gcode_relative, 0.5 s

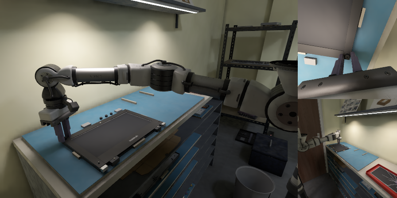R 875 245 42, 0 0 -100, -29 96 0, 21. Base. Camera 345 513 376, 49 -79 -36, -85 -52 -2

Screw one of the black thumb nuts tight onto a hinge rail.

G91 G1 X-0.1 Y-0.7 Z0.5 A0.0 B0.0 C0.0 S8.0
